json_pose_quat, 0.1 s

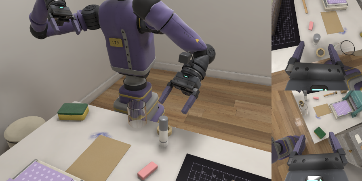R 327 -70 285, 40 66 -64, 92 -32 25, 68. L 389 334 120, 78 -25 -57, -30 -95 0, 68. Camera 884 492 459, -76 -42 -49, -46 89 -6
{"right": {"position": [0.327, -0.070, 0.285], "rotation": [0.145, -0.705, -0.567, -0.401], "gripper": 0.068}, "left": {"position": [0.389, 0.334, 0.120], "rotation": [0.072, 0.876, -0.136, 0.456], "gripper": 0.068}}

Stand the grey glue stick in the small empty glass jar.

{"right": {"rotation": [0.145, -0.705, -0.567, -0.402]}, "left": {"position": [0.392, 0.332, 0.117], "rotation": [0.072, 0.876, -0.138, 0.456]}}
